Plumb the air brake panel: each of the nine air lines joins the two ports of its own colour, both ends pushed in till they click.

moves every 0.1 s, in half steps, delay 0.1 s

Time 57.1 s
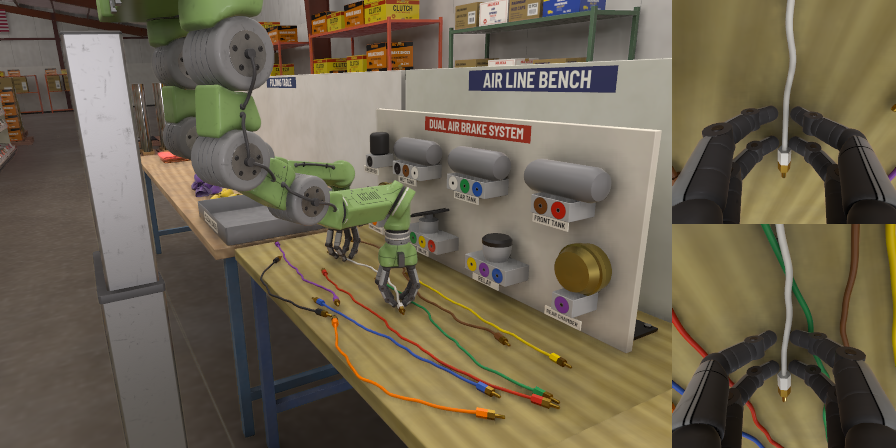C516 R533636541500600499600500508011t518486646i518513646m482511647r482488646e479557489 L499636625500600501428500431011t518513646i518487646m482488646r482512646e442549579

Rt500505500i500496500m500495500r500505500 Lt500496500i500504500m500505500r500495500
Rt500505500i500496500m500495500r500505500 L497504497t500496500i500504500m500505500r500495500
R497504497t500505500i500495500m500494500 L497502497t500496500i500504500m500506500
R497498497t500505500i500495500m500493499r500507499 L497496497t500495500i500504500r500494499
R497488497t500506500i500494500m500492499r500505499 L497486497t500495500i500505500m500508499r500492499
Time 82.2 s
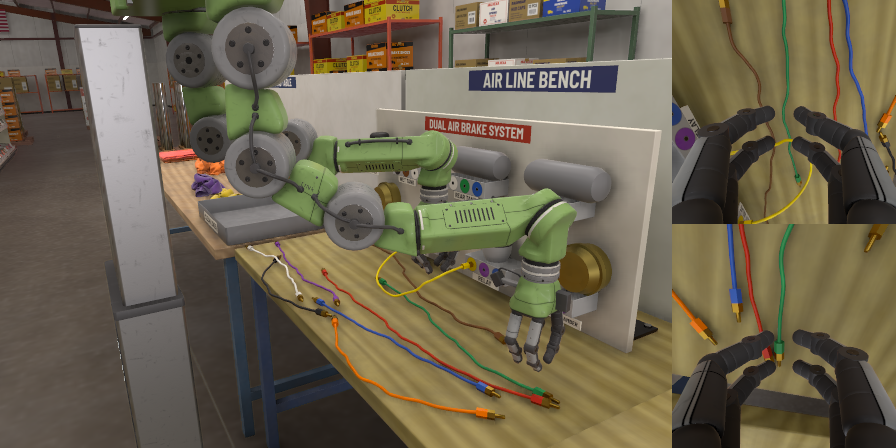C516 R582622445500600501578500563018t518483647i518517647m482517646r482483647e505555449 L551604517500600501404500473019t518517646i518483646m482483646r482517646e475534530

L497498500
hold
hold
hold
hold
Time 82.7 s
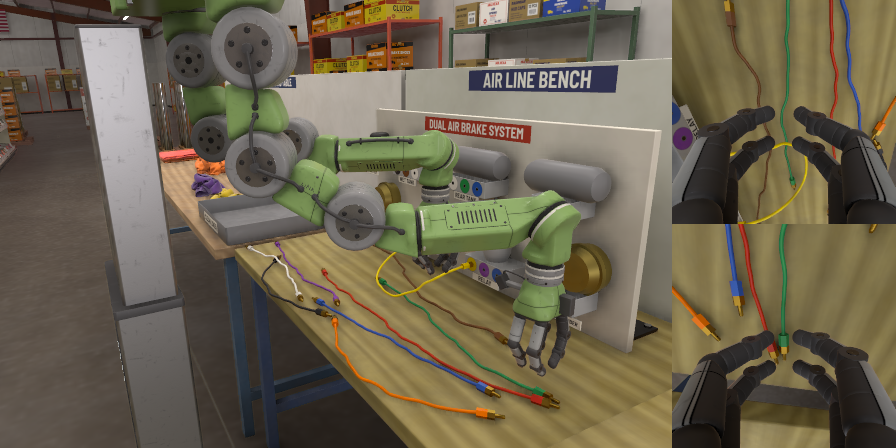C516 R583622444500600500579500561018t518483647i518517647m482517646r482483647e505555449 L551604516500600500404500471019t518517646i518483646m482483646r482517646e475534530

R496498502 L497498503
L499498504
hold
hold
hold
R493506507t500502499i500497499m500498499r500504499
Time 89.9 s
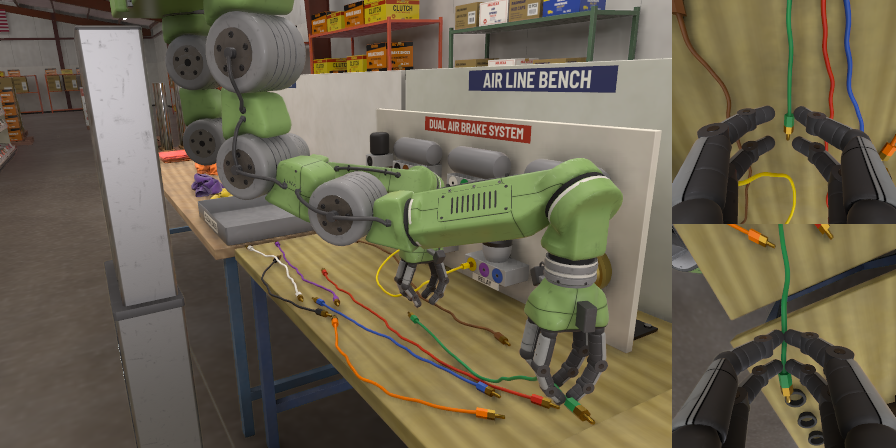C516 R570601395500600500600500510000t518493648i518508648m482508648r482491648e503547433 L543622513500600500405500470019t518517646i518483646m482483646r482517646e469542529

L495518487500496500500
L496536480503492500500
L496548475503492500500
L498548482500494500500
L497542492
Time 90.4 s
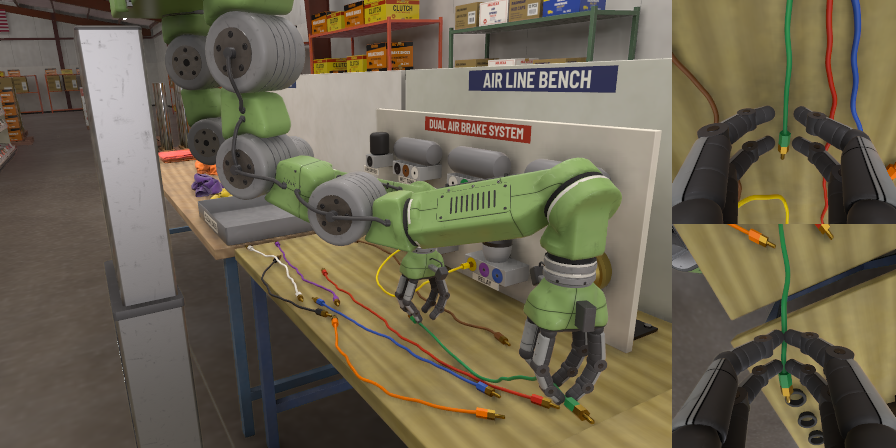C516 R570601396500600500600500510000t518493648i518508648m482508648r482491648e503547433 L543630508499600501406500466019t518517646i518483646m482483646r482517646e471544527

L497528500
L496516502
L496506502
hold
Lt500498499i500503499m500504499r500496499
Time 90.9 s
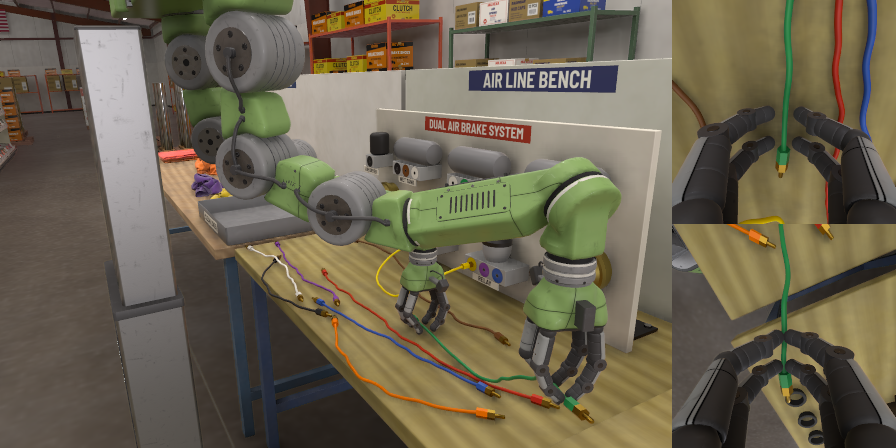C516 R570600396500600500600500510000t518493648i518508648m482508648r482491648e503547433 L543636507500600501406500465018t518517646i518483646m482483646r482517646e473545526

Lt500494498i500508497m500509497r500491497
Lt500491497i500513496m500513495r500487495
Li500510497m500510496r500490496
Lt500505502i500494503m500493503r500507503
Lt500508503i500490503m500491503r500509503
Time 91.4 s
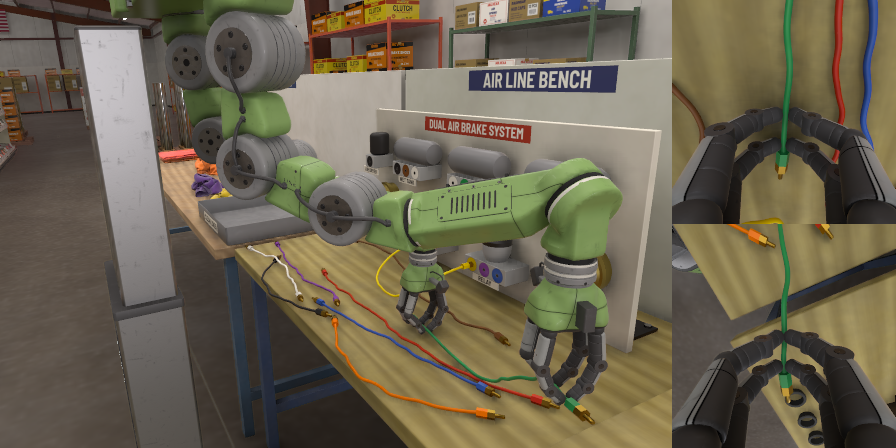C516 R570601395500600500600500510000t518493648i518508648m482508648r482491648e503547433 L543636507500600501406500465004t518511644i518491643m482490644r482510644e473546526

Lt500509504i500489504m500490504r500510504
hold
L494502503t500506502r500505502
L492502506
L492502509
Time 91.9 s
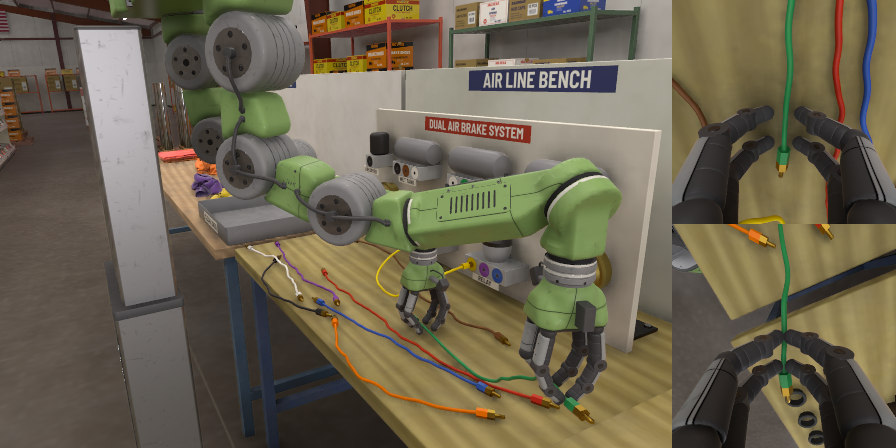C516 R570601395500600500600500510000t518493648i518508648m482508648r482491648e503547433 L543635507500600501406500465021t518518647i518481647m482482647r482518647e473545526

L493504507r500502500
L495506506t500501500i500499500m500499500
Lt500499500i500500501r500501500
Li500501500m500500499r500500499
Lt500498500r500499500
Lm500501499r500498499
L494508503t500493499i500506499m500505500r500495500
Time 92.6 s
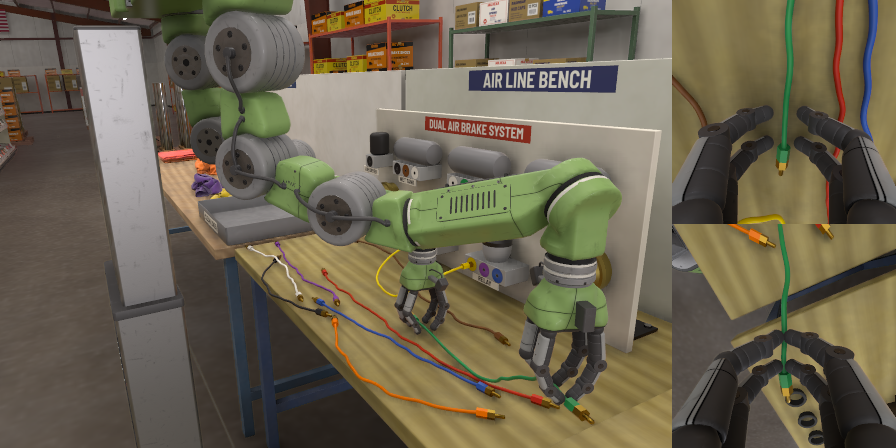C516 R570601395500600500600500510000t518493648i518508648m482508648r482491648e503547433 L543635508500600500406500465023t519520648i518481647m482481647r482519647e472546527

Li500507499r500494500
Lt500493499m500505500
L496508504t500493500i500505500m500505500r500495500
Lt500494500i500505500m500505500r500495500
Lt500494500m500505500r500495500
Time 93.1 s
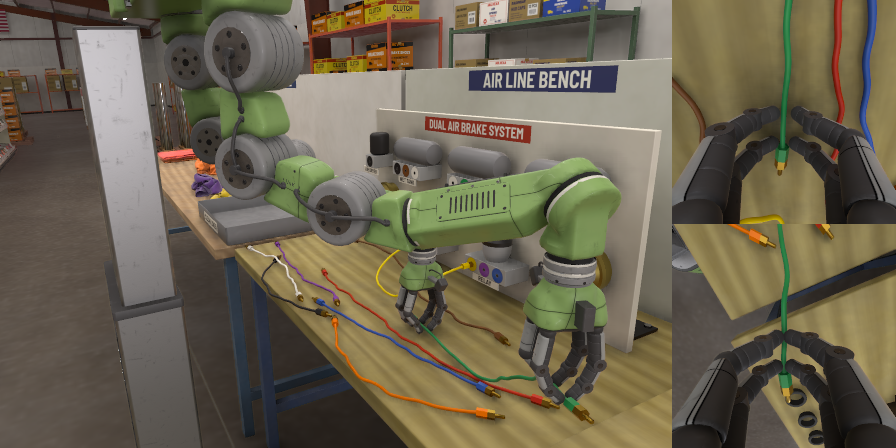C516 R570601395500600500600500510000t518493648i518508648m482508648r482491648e503547433 L542635508500600500406500465010t519514647i518488647m482487647r482513647e473546527

Lt500493499i500505500m500505500r500494500
L497506503i500505500m500505500r500494500
L497504503t500493499m500506499r500494499
L497496503t500493499i500507499m500507499r500492499
L496482502t500496499i500502499m500508499r500496499
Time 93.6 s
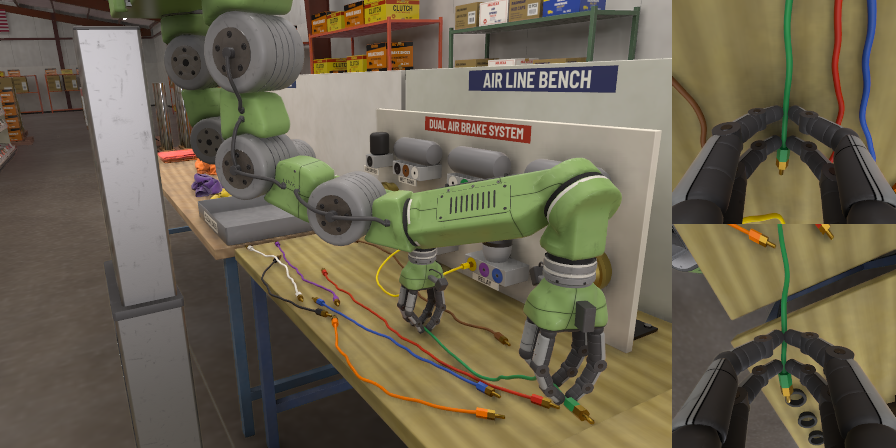C516 R570601395500600500600500510000t518493648i518508648m482508648r482491648e503547433 L542635508499600501406500465004t519511648i518491648m482491648r482510648e473545526

L499460499t500497498
L498446496t500493497i500507497m500507497r500492497
L498448493t500488495i500514494m500513493r500484493
L498460493t500484493i500520491m500519489r500478489
Lt500487494i500516493m500516492r500482492
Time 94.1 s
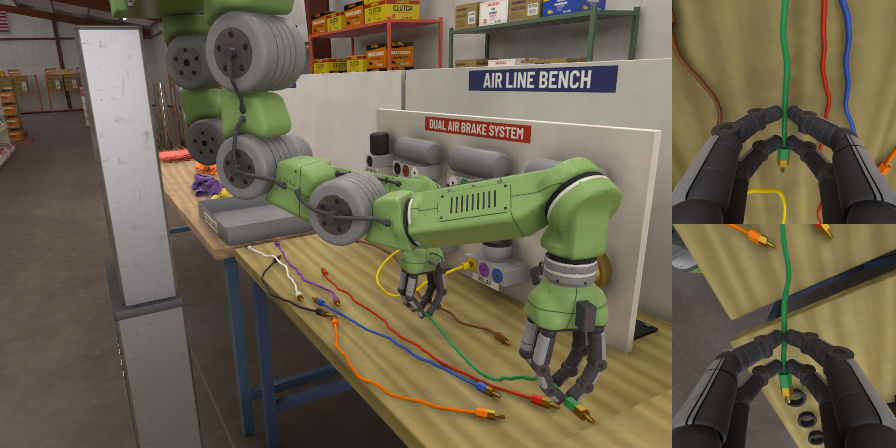C516 R570600396500600500600500510000t518493648i518508648m482508648r482491648e503547433 L543624507500600501406500465003t519510648i518491648m482491648r482510648e470542527

L499496501
Lt500487495
hold
hold
hold
R497494519500496500500 L495494509500504500500
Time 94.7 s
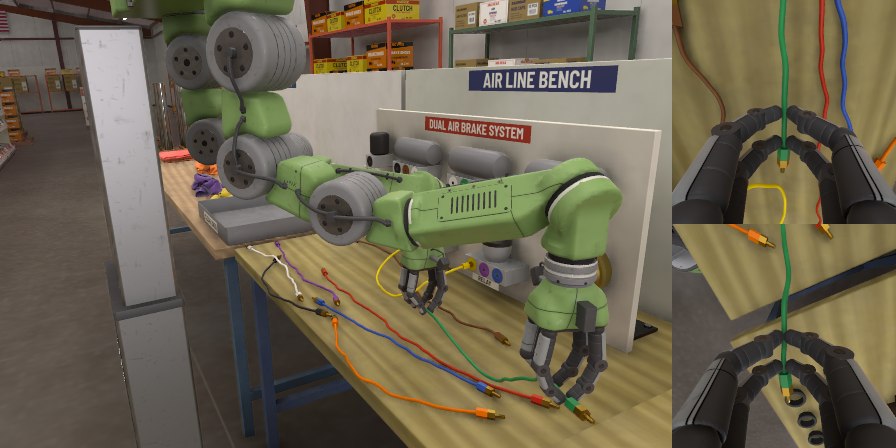C516 R570601396500600500600500510000t518493648i518508648m482508648r482491648e503547433 L543623507500600501406500465003t519509648i518491648m482491648r482510648e470542527

R496488543500488500500 L492492520500510500500
R495482577500478500500 L489488539500518500500
R493476605500470500500e476504541 L487482553500526500500
R491474619500464500500e476506541 L484476562500532500500
R493474621501462501500 L483476563501532499500
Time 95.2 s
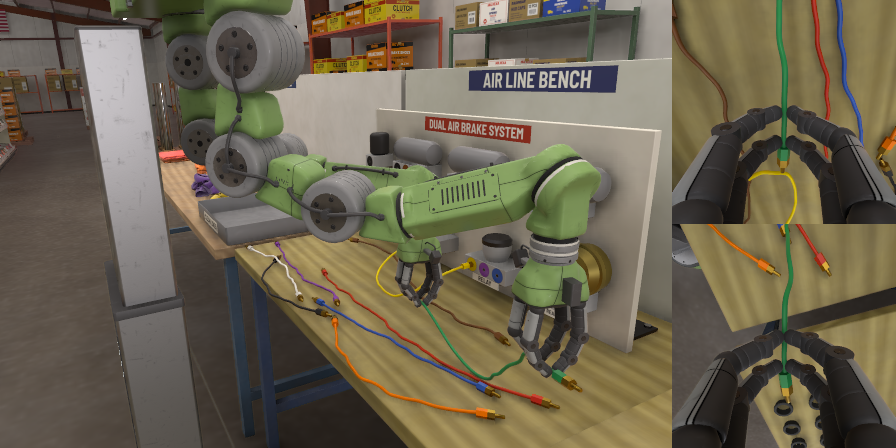C516 R570597410500600499597500524000t518493648i518508648m482508648r482491648e499548439 L541621514500600501403500477003t519509648i518491648m482491648r482510648e467542530

R494476619501462501500 L484476564501532499500
R495478618501462501500 L486472566500532500500t500486494i500519492m500518491r500480491e480510525
R495478618503460500500 L486468571501532501500t500488494i500516493m500516492r500483492e483508525
R494478619503458500500e495496514 L485468576501534501500t500486494i500519492m500518491r500480491e484500523
R494478619501456501500e500492527 L485466579500534500500t500484492i500521490m500521489r500478489e494498513
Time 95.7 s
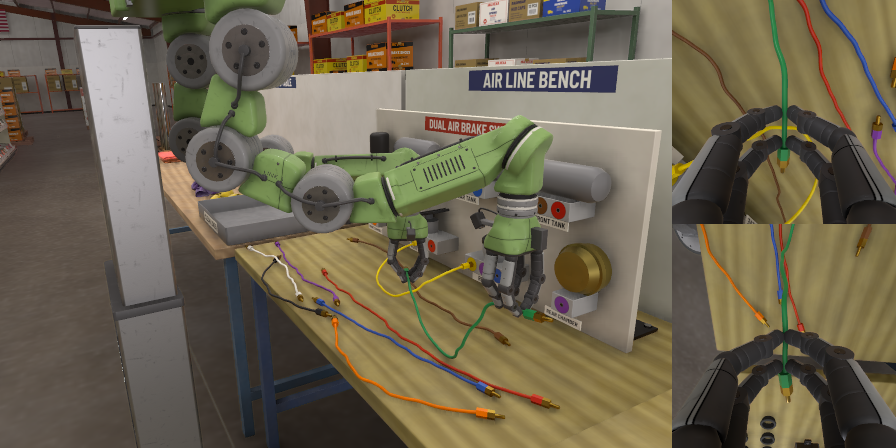C516 R568591442500600499582500557000t518493648i518508648m482508648r482491648e493547449 L537614532501600501400500508003t519509648i518491648m482491648r482510648e460544537

R493480618501456501500e505494515 L485466581500534500500t500482492i500523489m500523488r500476488e487496523
R491480616501454501500 L487464586501534499500t500481490i500526487m500526486r500473486
R491480614500454500500 L484468586501534501500t500479489i500528485m500528484r500471484
R488478614501454499500 L487468586501536501500i500529484m500529483r500470483
R485478614503452500500 L488472584503536500500
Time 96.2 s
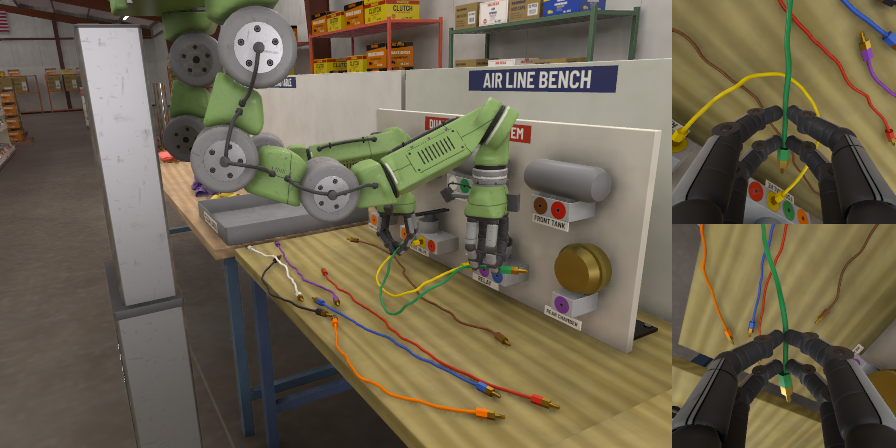C516 R566585477500600498548501588000t518493648i518508648m482508648r482491648e495544458 L533604557501600501409500542002t519509648i518491648m482491648r482509648e456542545

R482474614503452500500 L488478581503534500500
R480472611503454500500 L489486574503532500500
R477470609501456499500 L492494568501530499500
R475468607501458499500 L493502564501528499500
R472466607501460499500 L494510560501528499500
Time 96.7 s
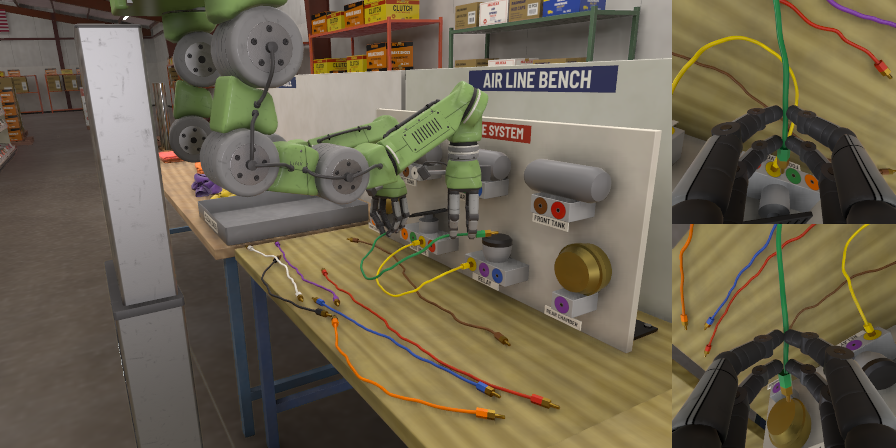C516 R561579505501600499510501600000t519493648i518508648m482508648r482491648e497540467 L531600576502600501425501566002t519509648i518491648m482491648r482509648e457542550

R472466607501460499500 L494516557503528500500t500481490i500526487m500525486r500474486
R475464607501460499500 L495522553503526500500t500483492i500523489m500523488r500476488
R479464606503462500500 L499530548501524499500t500481490i500526487m500526486r500474486
R489468598503468500500 L503540544501522499500t500479489i500528485m500528484r500471484
R498474588501474499500 L509546538501518499500i500529484m500529483r500470483
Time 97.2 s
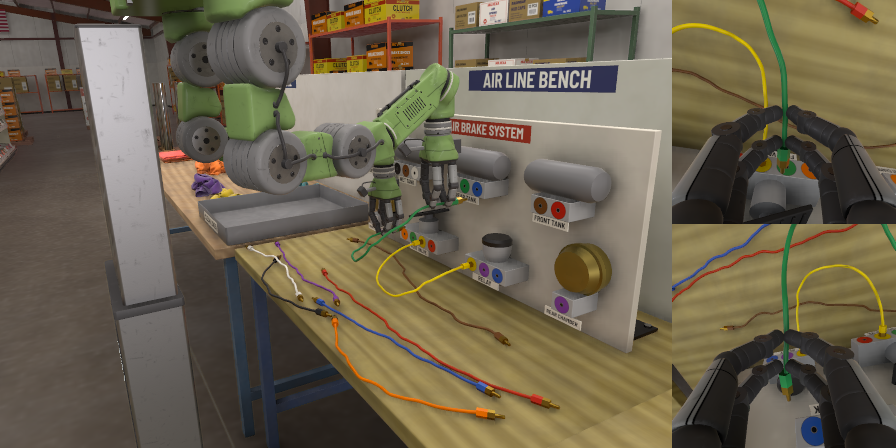C516 R555570534502600500473501596000t519493648i518508648m482508648r482491648e502532482 L530606591503600501444500583003t519509648i518491648m482491648r482509648e459545556

R507484561501482499500 L510542525501512499500
R511492529 L508530512
R507498507503498500500 L504514501
R503498497 Lt500481490i500526487m500525486r500474486
Lt500486494i500518492m500518491r500481491
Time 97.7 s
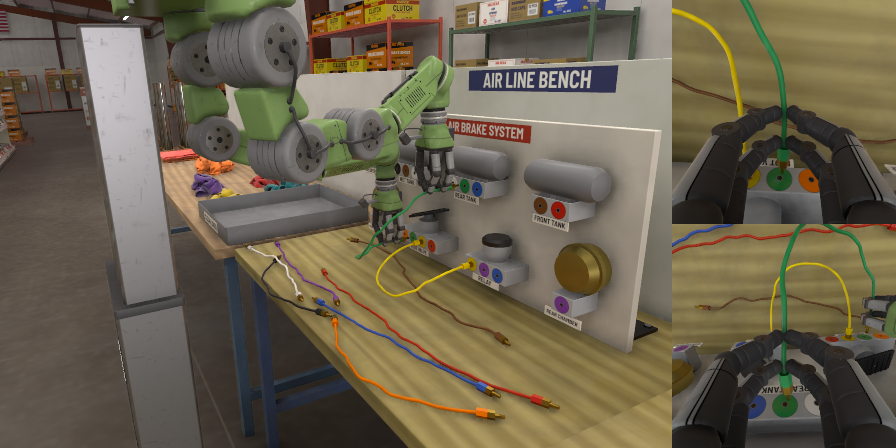C516 R556567549502600501459500591000t519493648i518508648m482508648r482491648e506527492 L532616598503600501452500587002t519509648i518491648m482491648r482509648e463547559

Lt500488495i500516494m500516493r500483493
Li500516493
hold
R500500497 L501500499
R501500496
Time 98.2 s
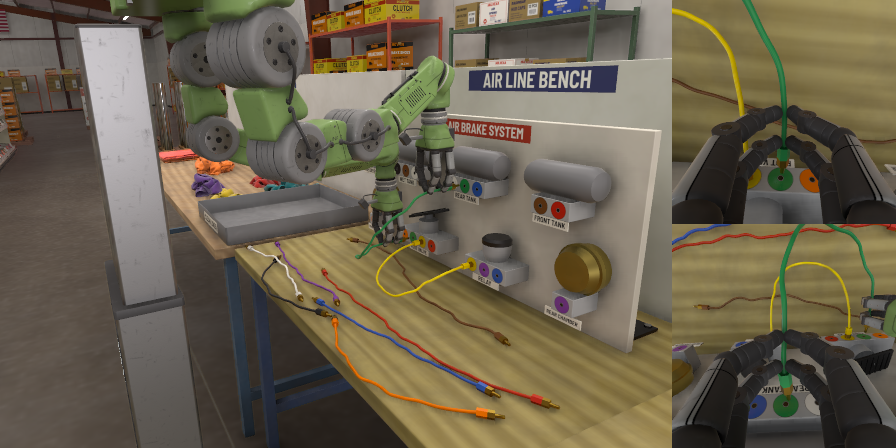C516 R556567549503600501459500591000t519493648i518508648m482508648r482491648e506527492 L532615598503600502451500587003t519509648i518491648m482491648r482509648e463547559

hold
R498498496
hold
hold
R503498503497506503500 L506498500
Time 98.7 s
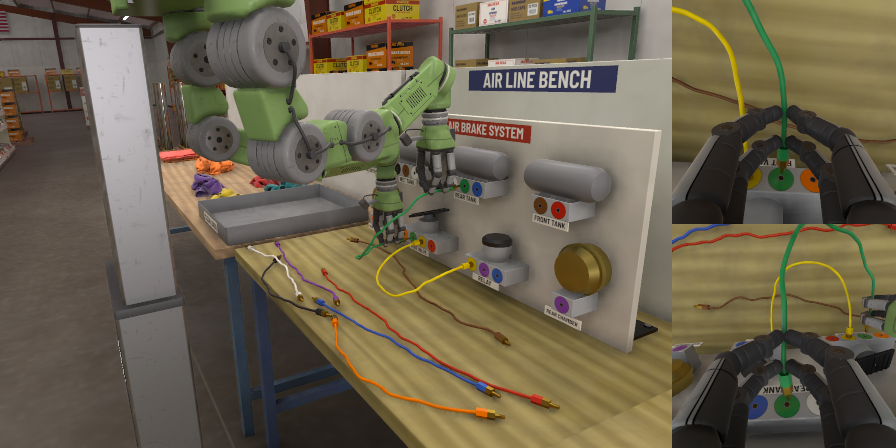C516 R557567548503600501459500591000t519493648i518508648m482508648r482491648e506528492 L533616598503600502451500587003t519509648i518491648m482491648r482509648e463547559

R507496504497512506500 L510498501500500503500
R510496504497510506500 L511498502
R509498502 L510498504
R506498503 L509498502
R506498503 L506496503
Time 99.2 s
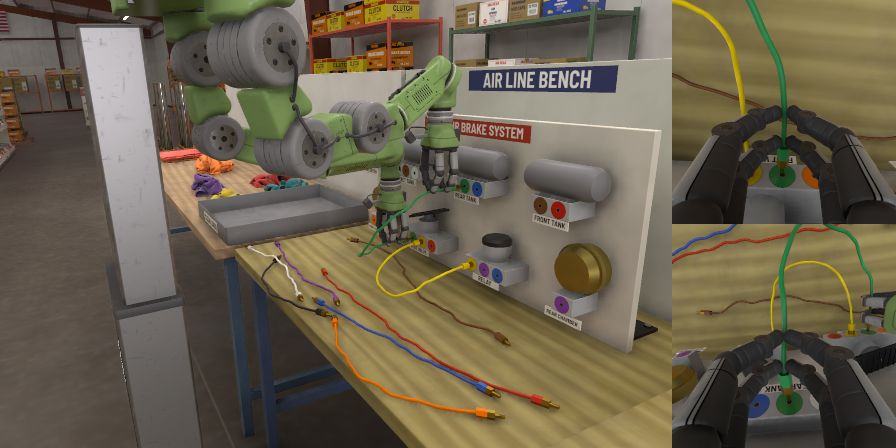C516 R559567550499600499465501594000t519493648i518508648m482508648r482491648e510524495 L536616599502600501451500587003t519509648i518491648m482491648r482509648e467545561

R507498501 L506496503
R507496501 L506498503
L506498500
Lt500486493i500519492m500519491r500481491
L503496500t500484492i500521490m500521489r500478489
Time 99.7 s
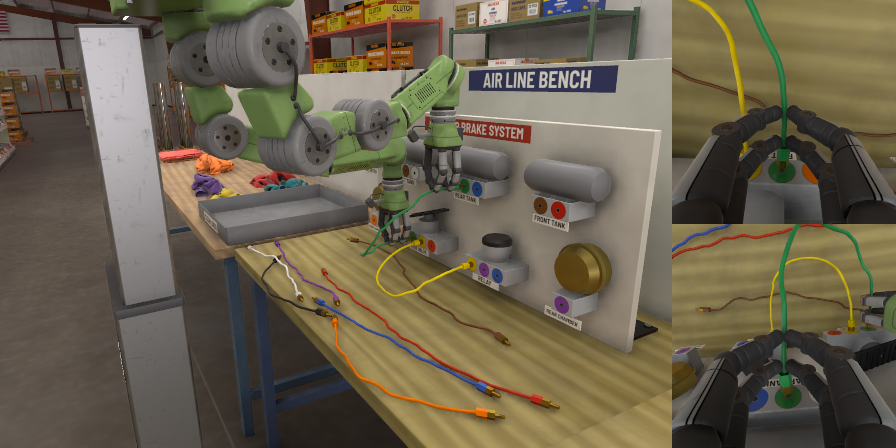C516 R561567551499600499465501594000t519493648i518508648m482508648r482491648e511523496 L537616600502600501451500587003t519509648i518491648m482491648r482509648e468545562

Lt500482491i500523488m500523487r500476487
R501500499 L504498501t500480490i500527486m500527485r500472485
R509500502 L510498504t500478488i500529484m500529483r500470483
R517500508e513476506 L517496508e510498507
R524500509 L524498509e525494512
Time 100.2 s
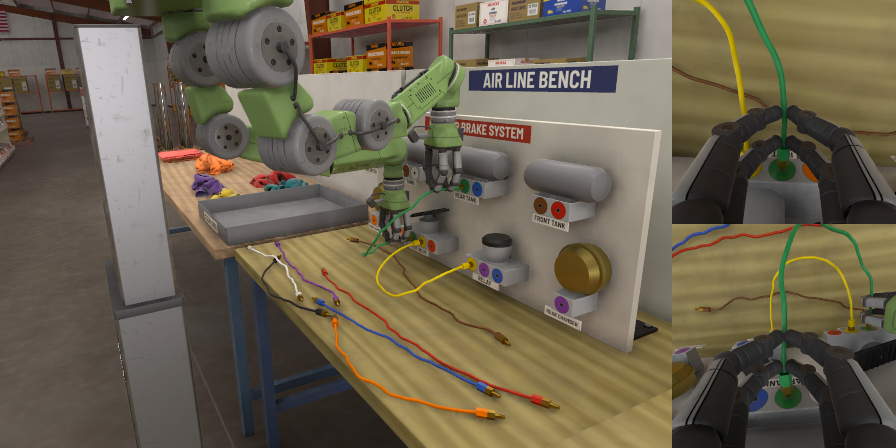C516 R562567551499600499465501594000t519493648i518508648m482508648r482491648e512521497 L538616600502600501451500587002t519509648i518491648m482491648r482509648e470544563

R527500509 L529496510e529486516
R526502507 L529496510
R524500509 L527496512
R524500509 L527496512
R524498509 L527494512
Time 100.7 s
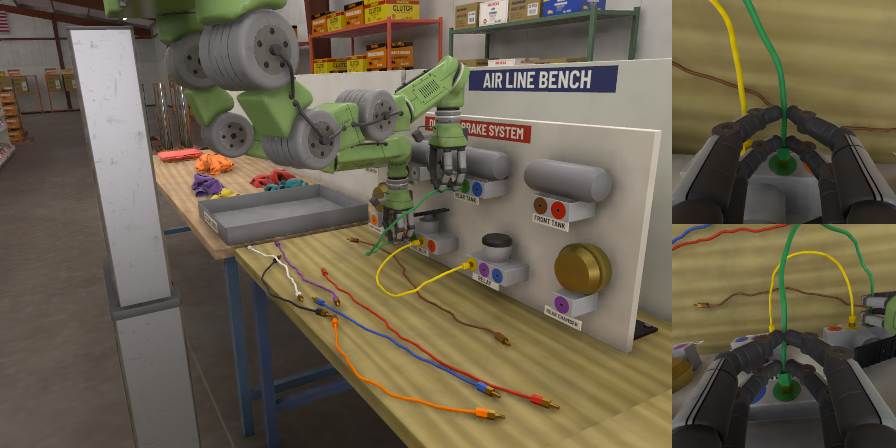C516 R564567553499600499465501594000t519493648i518508648m482508648r482491648e515519499 L539616601501600501451499587002t519509648i518491648m482491648r482509648e474542565

hold
R522496506 L526492510
R510496501 L513494504
R496498496m500470483 L501494499
R493498493 L496496496
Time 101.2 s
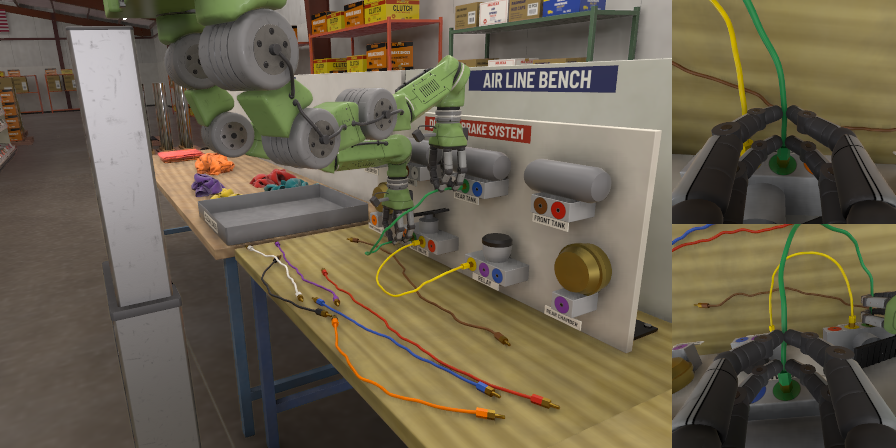C516 R564567552499600498465501594000t519493648i518508648m482508648r482491648e515519499 L539616601501600501451500587002t519509648i518491648m482491648r482509648e473543564

R493498493 L494498495
L496496496
hold
hold
R496498496 Lt500484492i500522490m500522489r500477489
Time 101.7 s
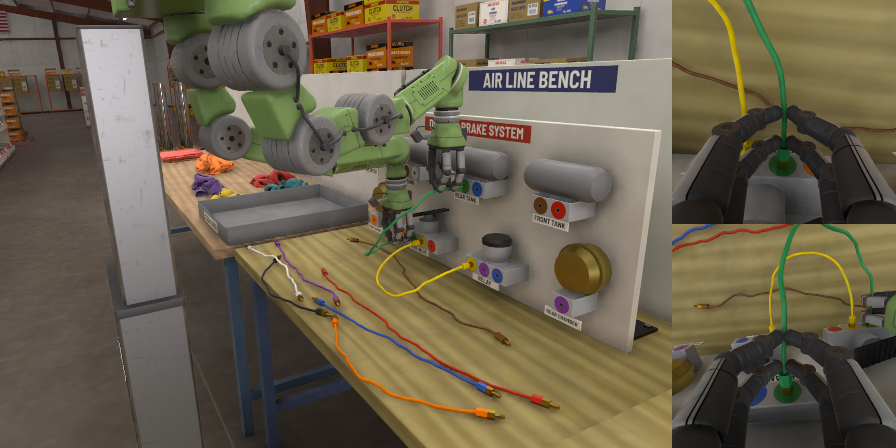C516 R563567552499600499465501594000t518493648i518508648m482508648r482491648e512521497 L539616601502600501451500587002t519509648i518491648m482491648r482509648e470544563

Lt500488495i500516494m500516493r500483493
L496496496
L494494495i500516493
L494496495t500487494m500517492r500483492
Lt500485493i500519491m500519490r500480490
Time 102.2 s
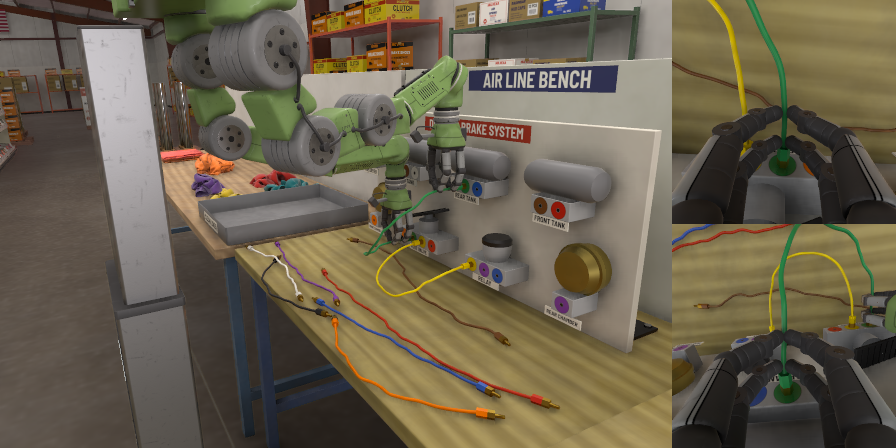C516 R563567552499600499465501594000t518493648i518508648m482508648r482491648e512521496 L539615601502600501451500587003t519510648i518491648m482491648r482509648e469545562

Lt500483492i500521490m500522489r500478489
Lt500482491i500524488m500524487r500475487
R496498496t500519490i500473485m500471484r500529484 Li500523488r500476487
R497498497t500511493i500483490m500482490r500518490 L497498497t500490494i500514493m500515492r500485492
R500498497t500498497i500500496m500499496r500502496 L500498497t500501497i500500497m500500497r500499497
R500498497t500491499i500509499m500508498r500493498 Lt500507498i500492499m500492498r500507498
R498496493t500490500i500510500m500509499r500492499 L497492494t500507499i500491500m500491499r500508499
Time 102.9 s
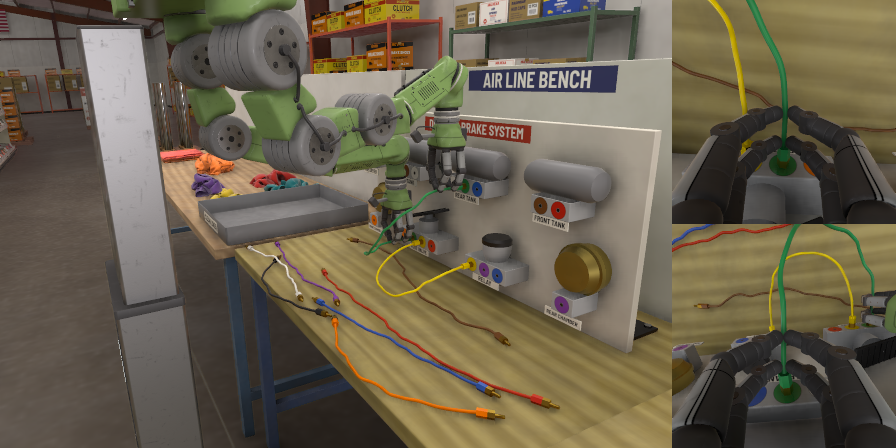C516 R563567552499600499465501594003t519490646i518509645m482510646r482489646e512521497 L539615601502600501451500587006t519512646i518490646m482490646r482511647e470544563

R498488479500502500500t500491501i500510501m500509500r500491500 L491476486t500507500i500491500r500508499
R499490456t500497500i500504500m500504500r500496500 L483460474500496500500t500502500i500496500m500496500r500504500
R510498417501504501500i500501500m500501500r500499500 L480442454500492500500i500499500m500499500r500501500
R519510387501506501500 L476434435499488501500
R522522369499506501500m500491498 L477436425499488501500i500501500
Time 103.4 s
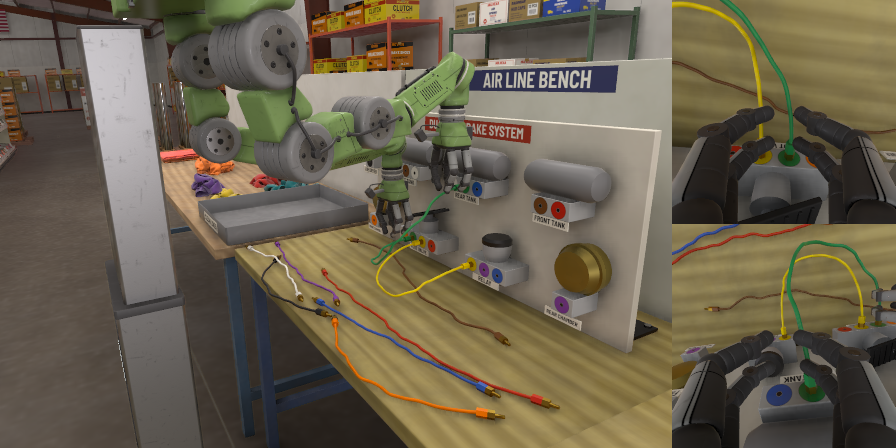C516 R565567537499600500468500595019t519482646i518517646m482520647r482482646e510523486 L535604592502600501447500585019t519517646i518482646m482482646r482518646e464543557

R523524372499506501500 L478444423499488501500
R521528376497506500500m500499500 L480452424499486501500m500501500
R522532382497504500500 L478458426497486503500
R520532383499504501500 L478464426497486503500
R519532382499506501500 L480468424497486503500
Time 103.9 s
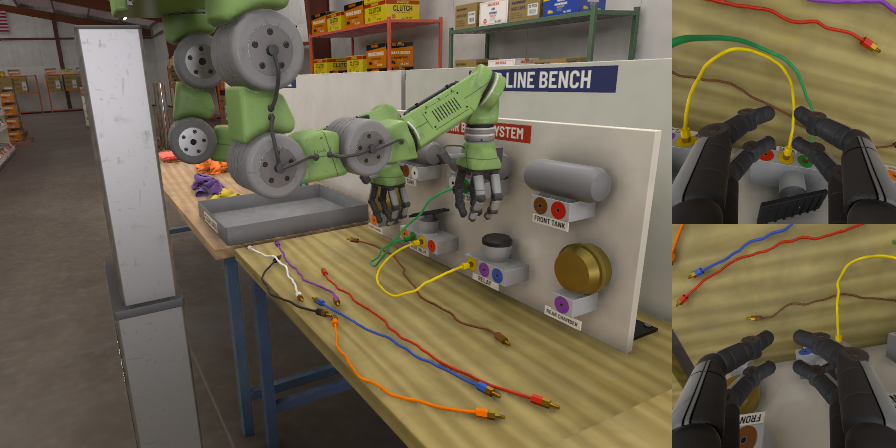C516 R572575504498600500472500596019t519483646i518517647m482517646r482482646e507531469 L530591572502600501437500577019t519517646i518483646m482483646r482517646e455539548

R517532380499506499500e497512473 L479472419499486501500e480496474
R517534380499506499500e495502476 L479476416499488501500e483510477
R516534379499506499500e496498478 L479480413497486503500e488514478
R514534380499508499500 L480486412497486503500e489506479
R513536382499508499500e498512479 L483494409497486503500e489506479
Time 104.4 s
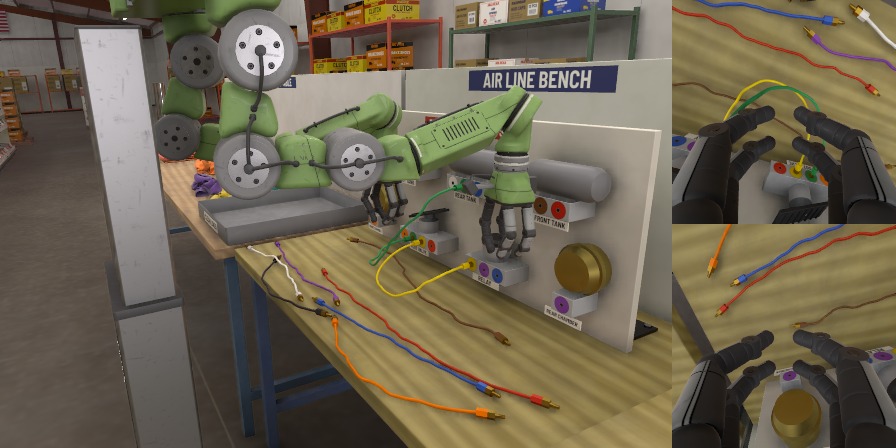C516 R578584471498600500478500598019t519483646i518517647m482517646r482482646e504534457 L525585549501600501427500569019t519517646i518483646m482483646r482517646e450540541

R512536386499506499500e499502480 L485502407497486503500e491506478
R509530395499506499500 L486510409497486500500
R504526409499506499500 L486514417497488500500
R503518438499504499500 L490512442497492500500
R500510465499502499500 L493510466499494501500
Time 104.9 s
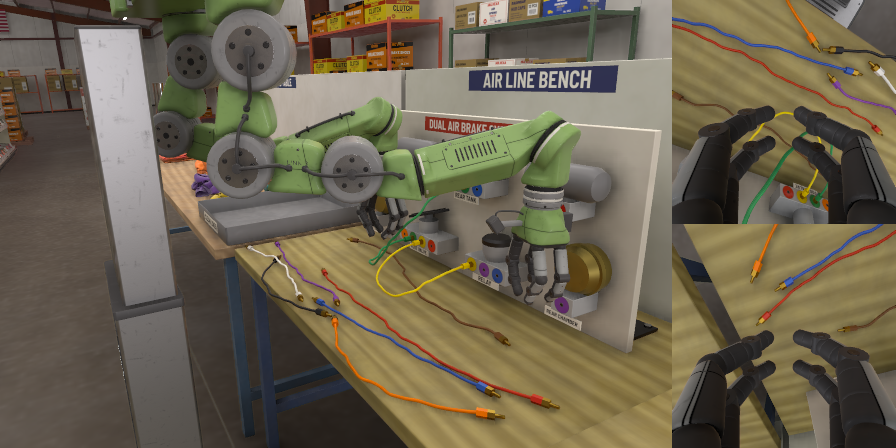C516 R580592446498600500483500599019t519483646i518517647m482517646r482482646e505536450 L523587528500600500420500561019t519517646i518483646m482483646r482517646e448541537

R498502487 L497506486
hold
L497498503
L496498502
R497498500
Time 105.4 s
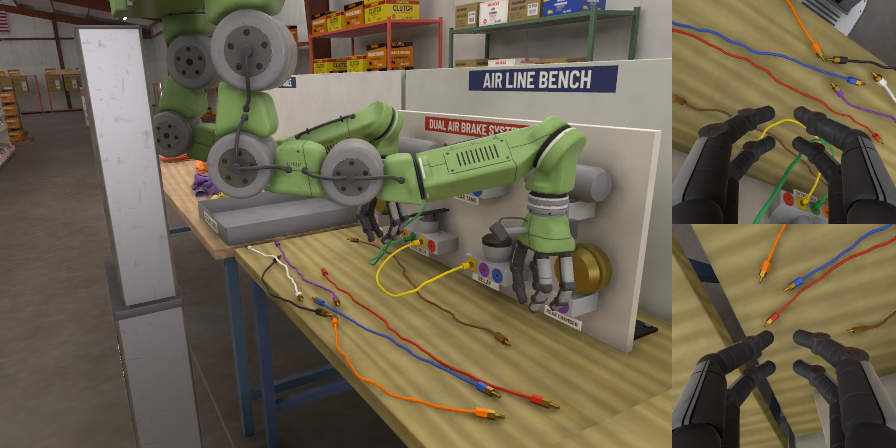C516 R581593444498600499484500599019t519483646i518517647m482517646r482482646e505537449 L522588525499600500419500559019t519517646i518483646m482483646r482517646e448541536

hold
R496498502 L497500503
R496496502 L499500504
R496496502
hold
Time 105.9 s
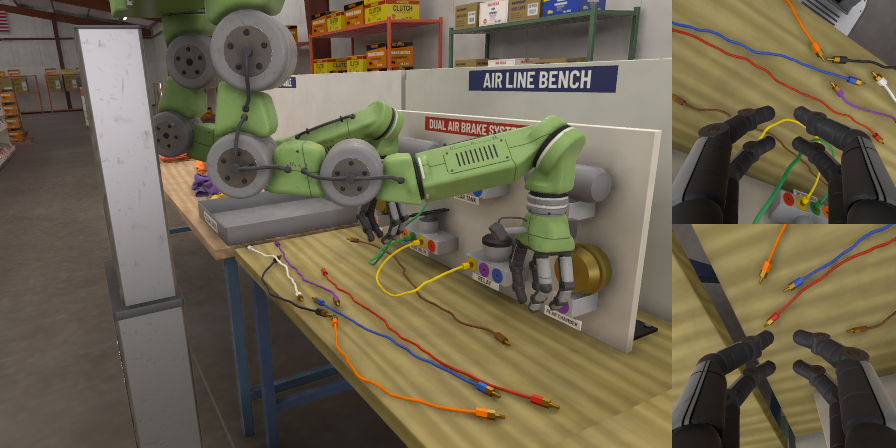C516 R581592443498600499484500599019t519483646i518517647m482517646r482482646e505537449 L522588525499600500419500559019t519517646i518483646m482483646r482517646e448541536

hold
hold
B501504500
B502514500
B502528500
B503541500
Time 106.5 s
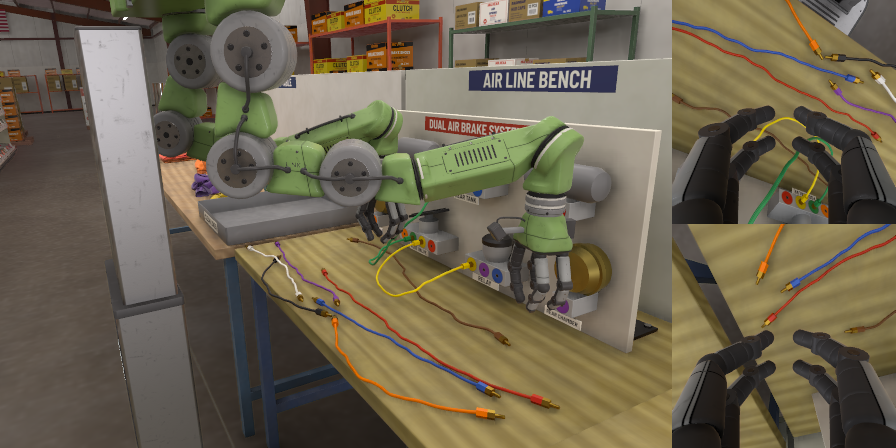C516 R580593446498600500484500599019t519483646i518517647m482517646r482482646e504537451 L522588528499600500419499559019t519517646i518483646m482483646r482517646e447541538

B505550500
B506557501
B505560501
B505560500
B505555500
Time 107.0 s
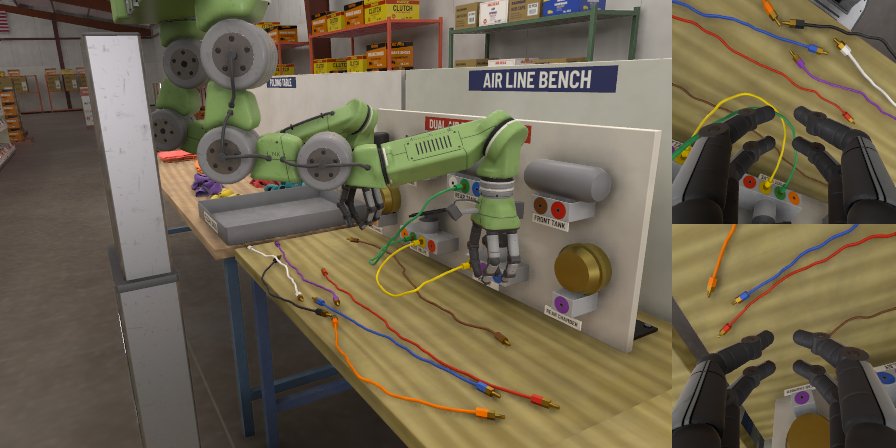C516 R568592475498600499484501599019t519483646i518517647m482517646r482482646e494537477 L510589557499600499419500559019t519517646i518483646m482483646r482517646e437541564

B505549500
B504540501
B503528500
L500500494500500500500 B501515500
hold
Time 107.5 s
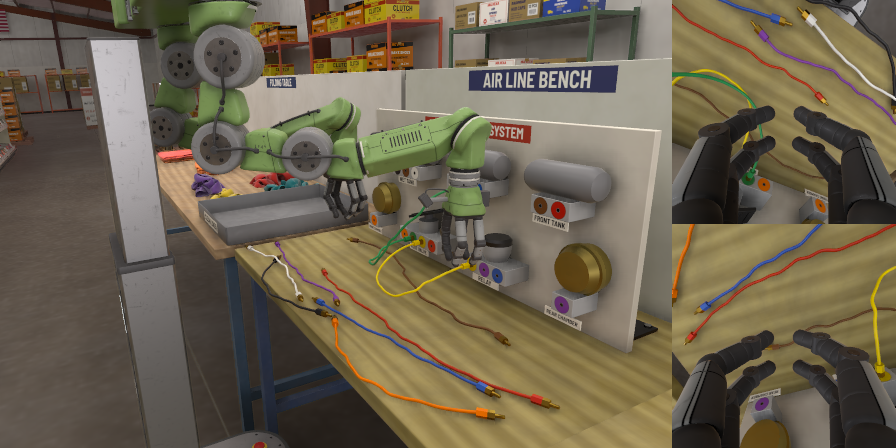C516 R560592496498600499484501599019t519483646i518517647m482517646r482482646e485537499 L502589578499600499419500559019t519517646i518483646m482483646r482517646e428541586

hold
L501498493
hold
hold
hold
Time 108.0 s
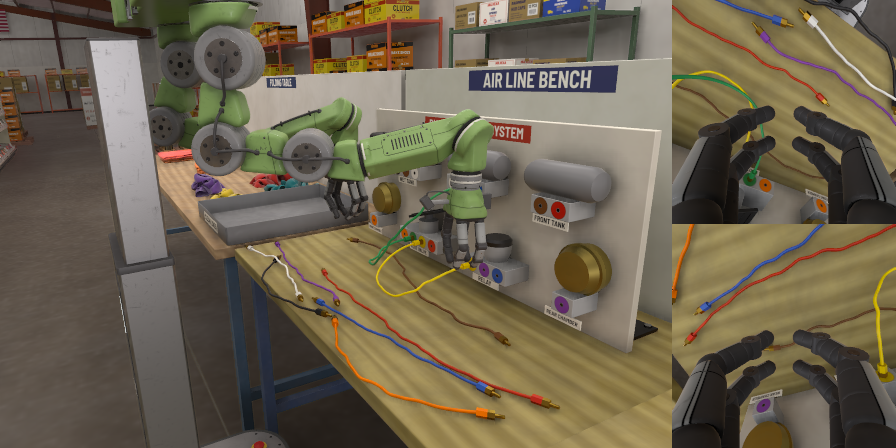C516 R561593494498600500484500599019t519483646i518517647m482517646r482482646e485537500 L502589576499600499419500559019t519517646i518483646m482483646r482517646e428541587

hold
hold
hold
hold
R494506483500504500500 L496508483500496500500
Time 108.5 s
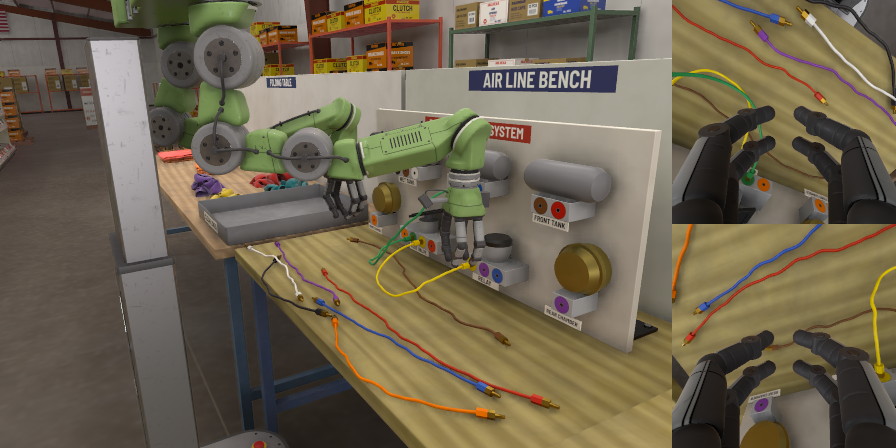C516 R560592495498600499484500599019t519483646i518517647m482517646r482482646e484537500 L502589577499600499419500559019t519517646i518483646m482483646r482517646e427541587

R489514465501510499500 L493520464500490500500
R481526434501520499500 L490536431501480499500
R477538406500526500500 L487548404501472499500
R477546392500526500500 L485554389501468499500
R481548390500526497500 L484556387501466499500
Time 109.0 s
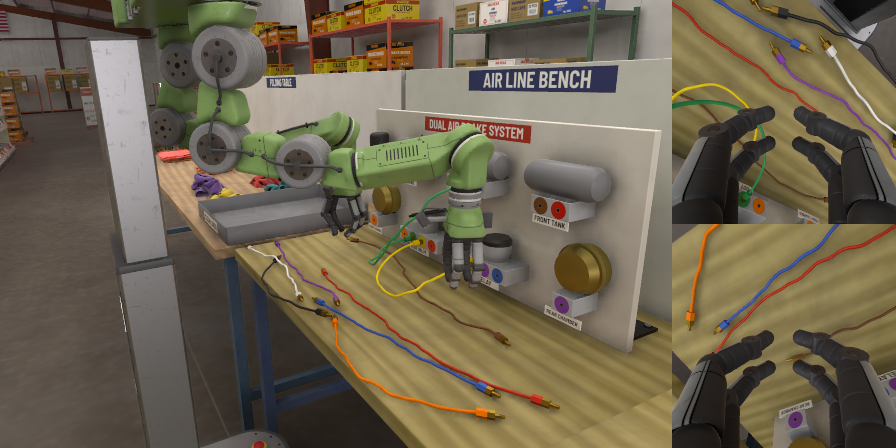C516 R557600479498600501499499600019t519483646i518517647m482517646r482482646e483539496 L501597560499600500410499544019t519517646i518483646m482483646r482517646e428543584

R485548392499526499500 L484556390499466499500
R487548393499524499500 L482554392499466499500
R488546394497522497500 L481554393499466499500
R488548394497522497500 L480554395499466499500
R491546400497520497500 L480550403497468497500
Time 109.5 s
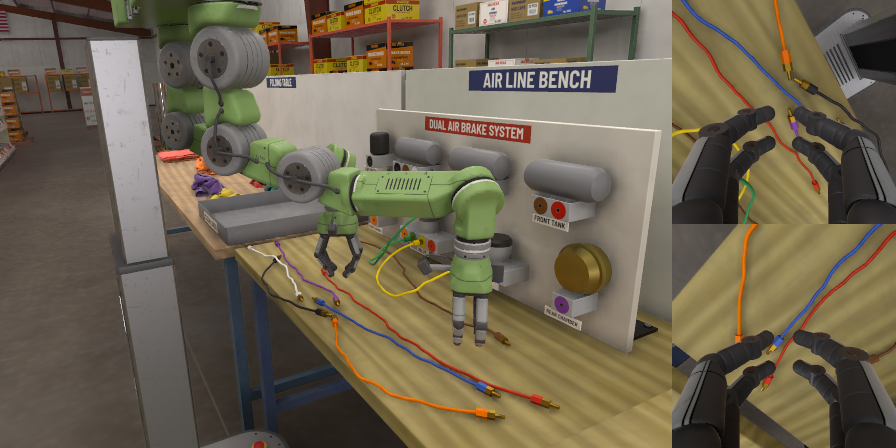C516 R554615446499600501524499597019t519483646i518517647m482517646r482482646e486544482 L496614528499600502401499511019t519517646i518483646m482483646r482517646e434545571

R493540413499518499500 L482542413497472497500
R494526438499512499500 L486530438497480500500
R497514462499506499500 L490518464497488500500
R498504485 L494508486
R499498499497502500500 L496502499499498499500
